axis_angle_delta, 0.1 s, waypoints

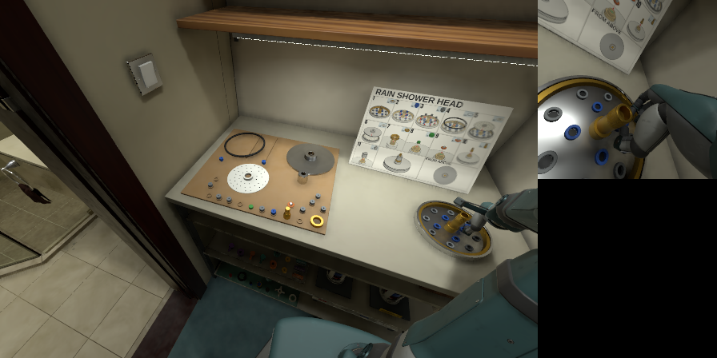R 494 -313 24, 2 -1 -100, 79 -61 2, 10, tips 17 29 106, 17 65 108, 6 43 73. Base. Camera 18 193 581, 68 17 -71, 24 -97 0

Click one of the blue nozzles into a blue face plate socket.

position: -0.2 0.0 0.5; rotation: -0.16 -0.48 0.86 0.5; gripper: 1.1; thumb: 0.0 0.0 0.0; index: 0.0 0.0 -0.1; middle: 0.0 0.0 0.1
